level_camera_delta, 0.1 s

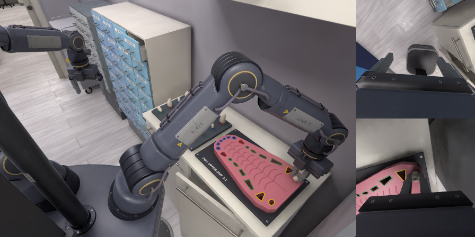R 380 623 390, 0 100 0, 44 0 -90, 17. L -405 500 761, 0 100 0, 99 0 -11, 110. Base. Camera 1454, -3 66 75, 100 4 0

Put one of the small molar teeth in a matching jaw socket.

R500506500500500500483 L500500500500500500500 B500500500
